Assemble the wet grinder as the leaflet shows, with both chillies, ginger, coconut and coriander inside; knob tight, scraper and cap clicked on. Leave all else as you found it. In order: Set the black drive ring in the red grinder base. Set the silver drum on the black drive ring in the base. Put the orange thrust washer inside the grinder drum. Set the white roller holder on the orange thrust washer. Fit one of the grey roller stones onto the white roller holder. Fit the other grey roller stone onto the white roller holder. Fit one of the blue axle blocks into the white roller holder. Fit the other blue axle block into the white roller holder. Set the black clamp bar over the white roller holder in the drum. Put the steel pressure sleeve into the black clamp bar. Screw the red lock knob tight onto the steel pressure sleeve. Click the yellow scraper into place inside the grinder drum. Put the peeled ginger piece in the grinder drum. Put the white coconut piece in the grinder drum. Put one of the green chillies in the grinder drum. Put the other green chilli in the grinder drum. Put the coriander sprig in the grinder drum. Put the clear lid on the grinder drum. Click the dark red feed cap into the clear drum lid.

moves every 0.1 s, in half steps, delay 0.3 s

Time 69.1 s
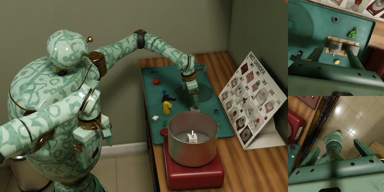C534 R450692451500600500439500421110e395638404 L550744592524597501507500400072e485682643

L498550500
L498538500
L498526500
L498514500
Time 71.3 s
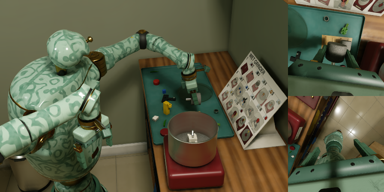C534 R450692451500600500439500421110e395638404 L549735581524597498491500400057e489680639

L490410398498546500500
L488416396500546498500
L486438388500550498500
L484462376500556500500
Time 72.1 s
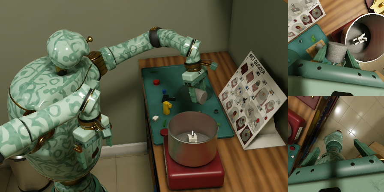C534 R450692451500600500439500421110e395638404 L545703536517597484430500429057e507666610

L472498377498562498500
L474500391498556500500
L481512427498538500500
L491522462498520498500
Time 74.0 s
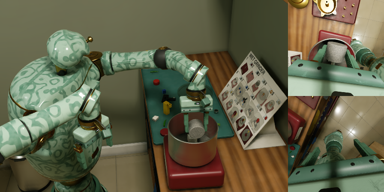C534 R450692451500600500439500421110e395638404 L535707492500597477400500498057e512672571

L496562502
L498552502
L500540500
L498532500
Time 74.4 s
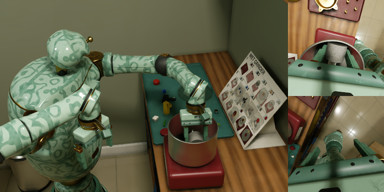C534 R450692451500600500439500421110e395638404 L535722491500597478400500498057e512681572

L496528502
L498522502
L498514502
L500506500
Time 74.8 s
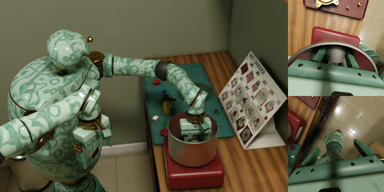C534 R450692451500600500439500421110e395638404 L535732491500597477400499498057e512687573

hold
hold
hold
L500498500
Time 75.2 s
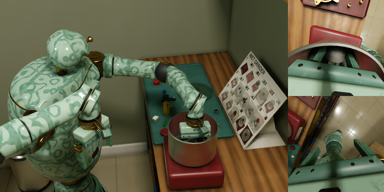C534 R450692451500600500439500421110e395638404 L535736492500597477400500498057e512689573

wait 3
L500500500500500500510
L500500500500500500508
hold
hold
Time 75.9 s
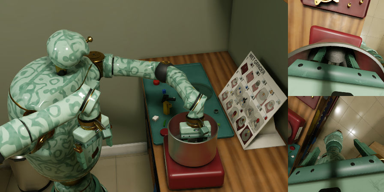C534 R450692451500600500439500421110e395638404 L535736492500597477400500498057e512689573

L498488500
L498462500
L498430500
L498402500
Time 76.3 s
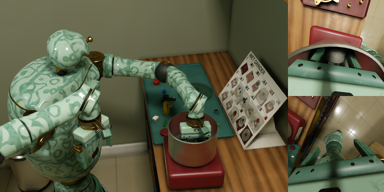C534 R450692451500600500439500421110e395638404 L535736491500597477400499498065e512689573

L498390508502504500500
L495396524504512500500
L492420552508526500500
L489458592514544500500
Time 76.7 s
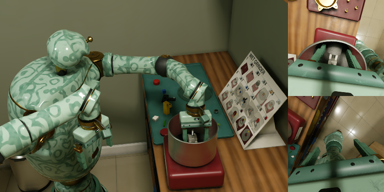C534 R450692451500600500439500421110e395638404 L535720492500597477400500498065e512681572

L492488622518556497510
L499500634518562495500
L505502636518564493503
L513502634520564491500
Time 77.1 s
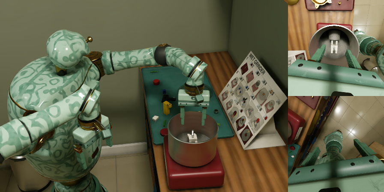C534 R450692451500600500439500421110e395638404 L533706506497599485402500521066e512671578

L521502629520566489500
L528502625518566487500
L532520615514562488500e477528579
L531558595512554488500
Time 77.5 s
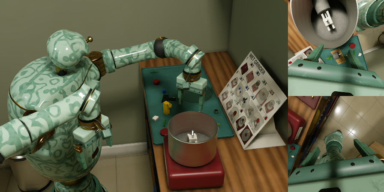C534 R450692451500600500439500421110e395638404 L536706533500600498422501562078e511672597

L531592577510548488500
L532606569508548486500
L532602565506546486500
L528594559504544486500
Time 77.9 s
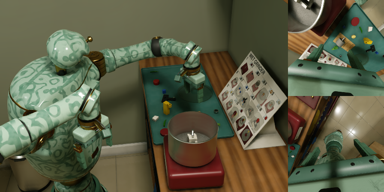C534 R450692451500600500439500421110e395638404 L543714555511599505455501589078e507679613

L524582547504536488500
L515564529502522492500
L506542512500510496500
L500520504
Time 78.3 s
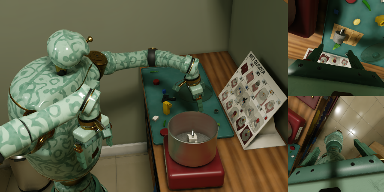C534 R450692451500600500439500421110e395638404 L549735568521598503486500599078e499698624

hold
hold
L500500500
L500508500500500500494
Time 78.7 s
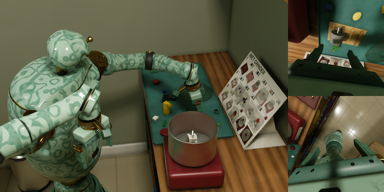C534 R450692451500600500439500421110e395638404 L551742570524597501494500600078e495704627

L500530500500498500500
L500550500
L500560500
L500560500
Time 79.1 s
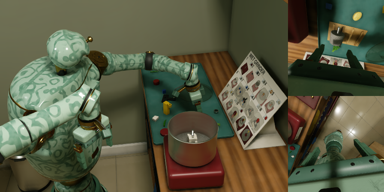C534 R450692451500600500439500421110e395638404 L551744570524597501493500600072e495704627

L500556500
L500548500500500498500
L498536500
L498522500
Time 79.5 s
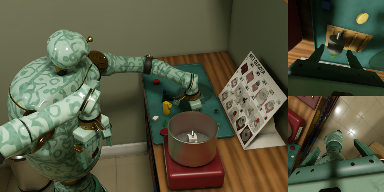C534 R450692451500600500439500421110e395638404 L551756570523597502492500600072e493709627

L500510500
hold
hold
L498498500500500500476
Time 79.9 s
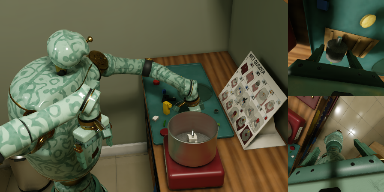C534 R450692451500600500439500421110e395638404 L551763570524597502492500600072e492713626

hold
hold
hold
hold
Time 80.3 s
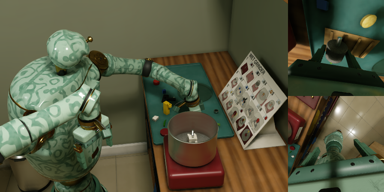C534 R450692451500600500439500421110e395638404 L551763570524597502492500600056e492713626

hold
L500468498500496500500
L498434494500492500500
L497400482500480500500
L493382468500466500500
L490374456500456500500
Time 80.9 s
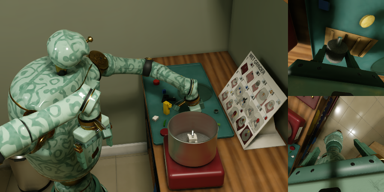C534 R450692451500600500439500421110e395638404 L551760570524597502490500600057e492712626

L488374452502452500500
L488374452502450500500
L486372450500450500500
L484372451500450500500
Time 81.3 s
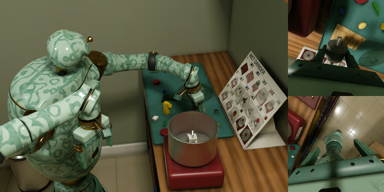C534 R450692451500600500439500421110e395638404 L549736563523597508466500594057e500702621

L482380449500450500500e514362445
L478414439500442498500e506372436
L472452429500434498500
L467478421500430498500
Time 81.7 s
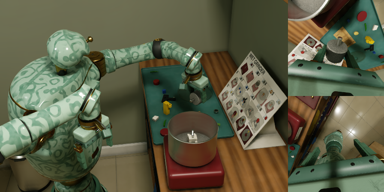C534 R450692451500600500439500421110e395638405 L546711553518597516435499576057e508680611

L465488417500430500500
L467492419500434500500
L469496425500440498500
L476510447500458498500
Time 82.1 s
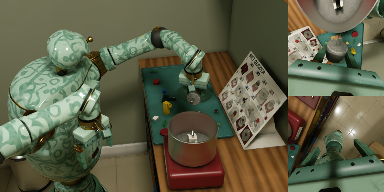C534 R450692451500600500439500421110e395638405 L540702538509597523407500537057e509659595

L485520469498478500500
L494516488498490500500
hold
L498498502500500500500
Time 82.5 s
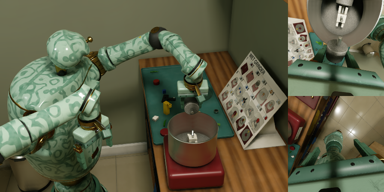C534 R450692451500600500439500421110e395638405 L534704524500597525400500501057e507652579

hold
L500502500
L500524502
L500548502
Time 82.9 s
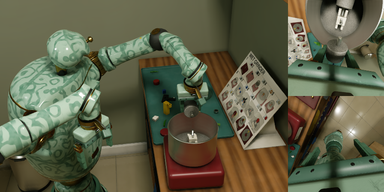C534 R450692451500600500439500421110e395638404 L534706524500597524400500498057e508653578

L500562504
L500564502
L498564500
L498562500
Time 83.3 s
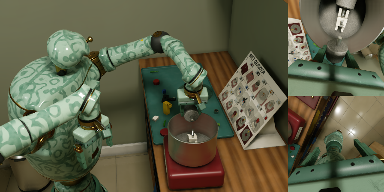C534 R450692451500600500439500421110e395638404 L534713524500597524400500498057e509656579

L498552500
L498540500
L498532500
L498528502
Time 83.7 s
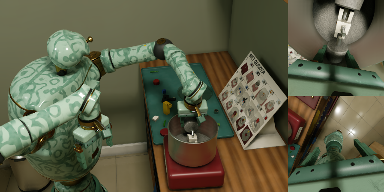C534 R450692451500600500439500421110e395638404 L534727524500597524400500498057e511665579

L498520502
L498514500
L498506500
hold
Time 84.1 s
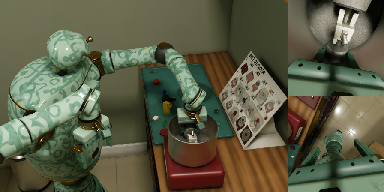C534 R450692451500600500439500421110e395638404 L534734524500597524400500498057e512670579

hold
hold
L500502500500498500510
L500502500500498500508
hold
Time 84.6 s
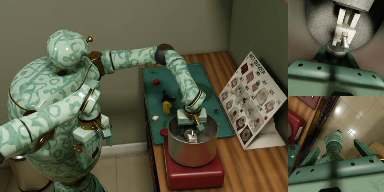C534 R450692451500600500439500421110e395638404 L534736524500597524400500498057e512671580

hold
L498480500
L498448500
L498414500
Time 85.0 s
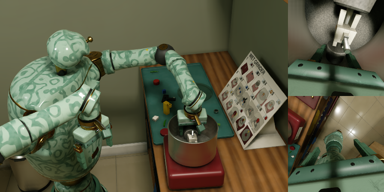C534 R450692451500600500439500421110e395638404 L534736524500597524400500497065e512672580

L498386500
L493384516500494500500
L484406545498482500500
L473442579496468500480
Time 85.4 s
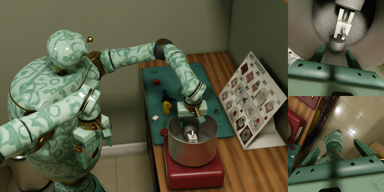C534 R450692451500600500439500421110e395638404 L534723524500597524400500497065e511665580

L464474609494454500500
L460504625494448500500e471500635
L462530627494446500500e467526637
L466546625496446500500
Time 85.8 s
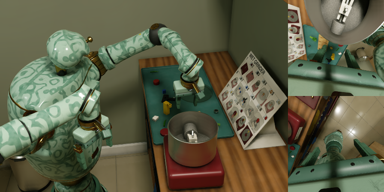C534 R450692451500600500439500421110e395638404 L530706535497598521402501481046e507652589

L468550621496446498500
L468552621496446498500
L470552623496446496500
L474552625496446496500
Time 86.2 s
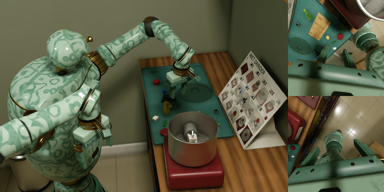C534 R450692451500600500439501421110e395638404 L524713562492599514416501445045e500655618

L478552625496446496500
L482552625498448496500
L484554625500448496500
L486554627500448494500
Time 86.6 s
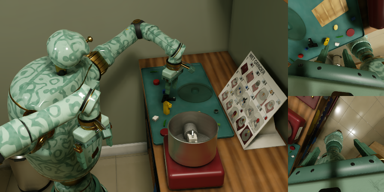C534 R450692451500600500439501421110e395638404 L519723588491599506443500418045e484668642

L486552627500450494500e401574533
L486552629502450494500e409568521
L488552626502450494500e420560511
L490552624504452494500e432548504
